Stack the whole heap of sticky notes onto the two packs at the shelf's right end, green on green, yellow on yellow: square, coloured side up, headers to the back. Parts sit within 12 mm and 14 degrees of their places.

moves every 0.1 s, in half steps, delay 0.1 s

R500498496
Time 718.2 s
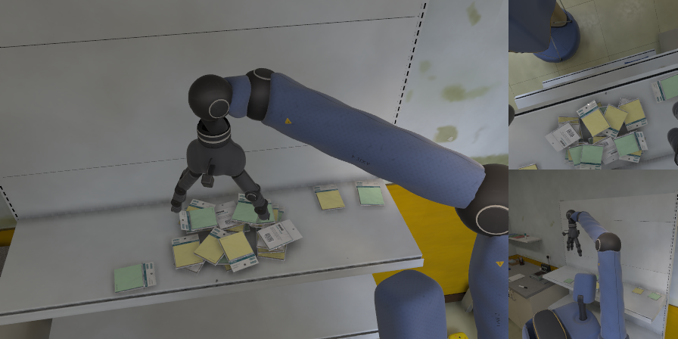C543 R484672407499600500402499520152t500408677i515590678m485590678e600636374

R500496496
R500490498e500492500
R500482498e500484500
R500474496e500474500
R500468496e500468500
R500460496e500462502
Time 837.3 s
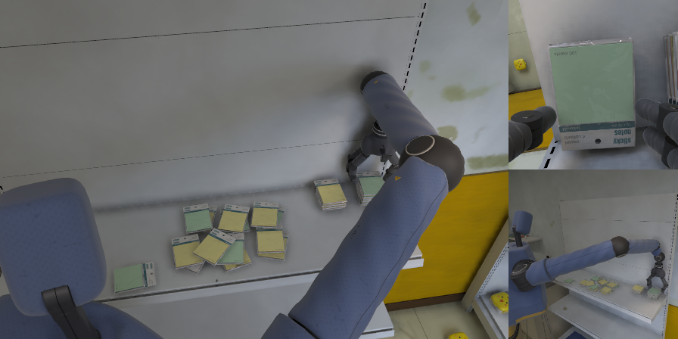C543 R599755517500600500400500509085t500450677i515552678m485563678e585647408

R496456498m500493500
R492456495
R475460487500502500500
R454470477500504500500
R437476465500508500500
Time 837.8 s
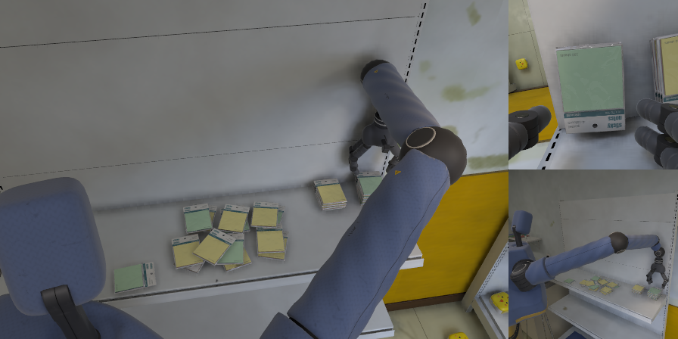C543 R597746516500600500400500509086t500446677i515553678m485554678e585640406

R426482458500508500500
R412488453498508500500e514488479
R404492452498510500500e508484483
R398494451498510502500e500472484
R395498445498510502500e500474484
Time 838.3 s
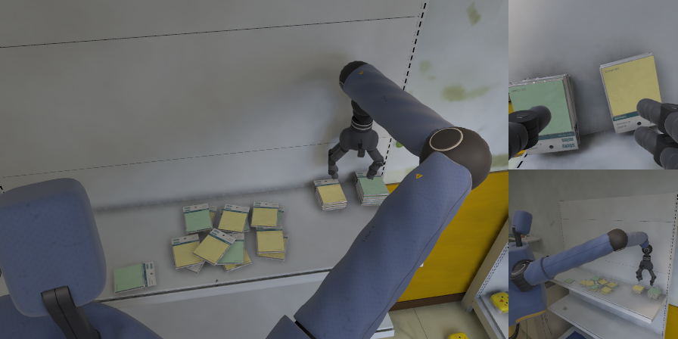C543 R577742506501600501401501517086t500446677i515553678m485554678e590634398

R391500443500510502500e505488488
R390504440500510502500e507500493
R390504440498512502500e502504500
R385506442498512502500e497506506
R383508442498510502500e487494509
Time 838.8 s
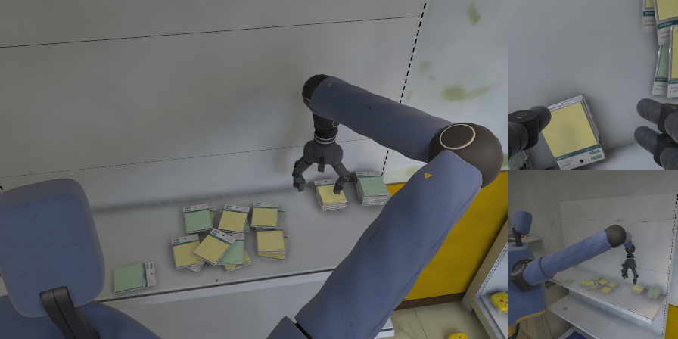C543 R549743491501600501404501527086t500446677i515553678m485554678e591629394

R384508440498510502500e475476511
R384508440498510502500e472480515
R384510440498510502500e478498522
R385510442498512502500e477508526
R391510443500512502500e475508528
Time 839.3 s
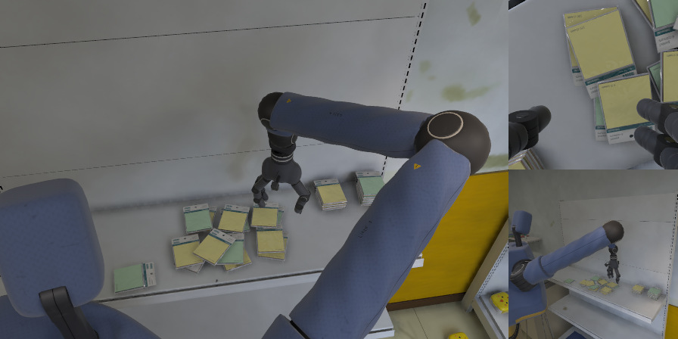C543 R519746476501600500407501536086t500446677i515553678m485554678e585625397

R391512443500510502500e471510531
R393510445498510502500e466510535
R397510447498510502500e460510538
R403508450498510502500e460508536
R410508453498508502500
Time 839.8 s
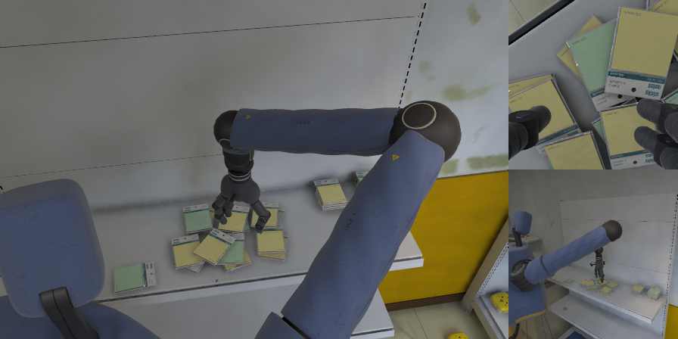C543 R491749462501600500411501545086t500446677i515553678m485554678e575625406

R420506458500508502500
R431506465500506500500
R447504472500506500500
R469500485
R489498493
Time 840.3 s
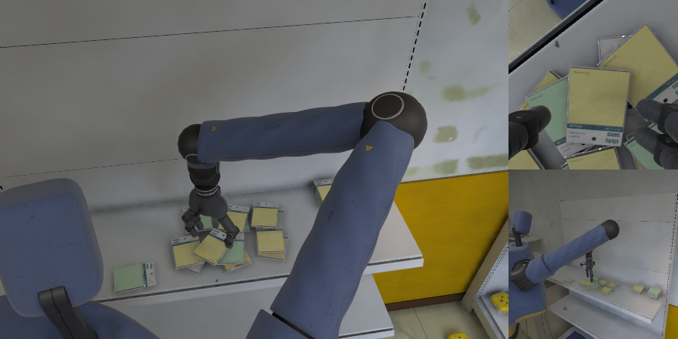C543 R471751452501600500414501552086t500446677i515553678m485554678e564626414

hold
hold
hold
hold
R494498499
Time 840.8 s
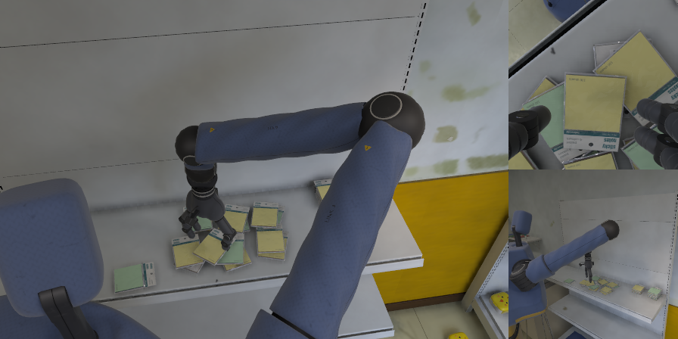C543 R470751451501600500415501552086t500446677i515553678m485554678e564627414

R494498501
hold
hold
hold
R496508498t500508500i500492500m500491500
R496520500t500501500i500499500m500499500
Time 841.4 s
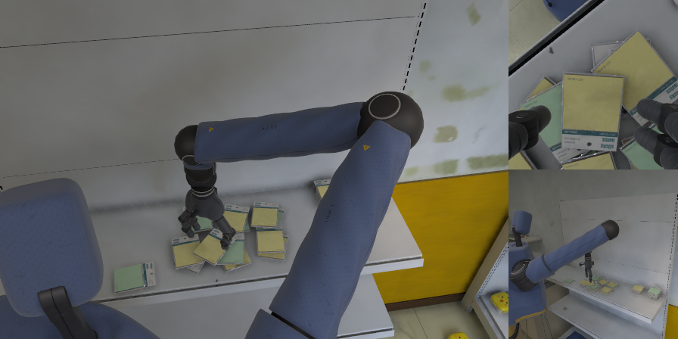C543 R470751452501600500415501552086t500446677i515553678m485554678e564627415

R496528500t500505500i500496500m500496500e499518510
R494528499t500505500i500495500m500495500e499518510
R494526497t500505500i500495500m500495500e501522510
R496522498t500505500i500495500m500495500e505518507
R498514498t500502500i500499500m500499500
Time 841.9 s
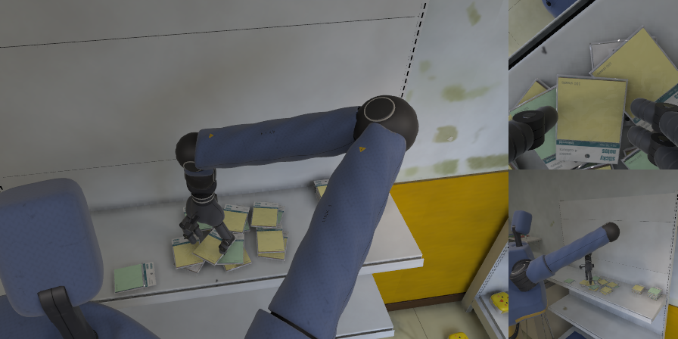C543 R469758452501600500415501552070t500453677i515546678m485546678e563631417

R498510498t500506499i500495499m500495500
Rt500502500i500498500m500499500
Rt500506499i500495499m500495499
R496500500t500499500i500499500m500499500
hold
